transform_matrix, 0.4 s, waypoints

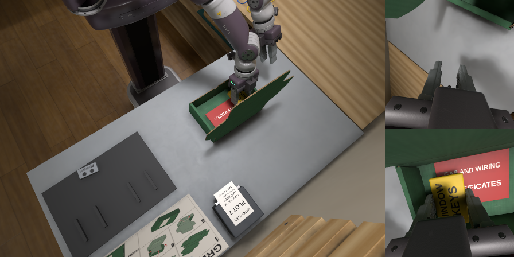R 541 116 901, 24 -1 -97, 0 -100 1, 54. L 488 279 955, 51 11 -85, -83 -17 -52, 30. Base. Camera 738 -275 1607, -26 22 -94, 58 82 3
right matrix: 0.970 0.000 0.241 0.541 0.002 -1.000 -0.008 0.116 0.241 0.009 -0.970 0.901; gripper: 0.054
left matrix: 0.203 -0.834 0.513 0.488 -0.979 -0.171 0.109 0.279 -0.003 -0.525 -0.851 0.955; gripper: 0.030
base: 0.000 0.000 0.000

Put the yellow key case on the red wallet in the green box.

right matrix: 0.968 0.000 0.252 0.541 0.001 -1.000 -0.007 0.116 0.252 0.007 -0.968 0.854; gripper: 0.071
left matrix: 0.202 -0.833 0.514 0.487 -0.979 -0.170 0.110 0.278 -0.004 -0.526 -0.850 0.956
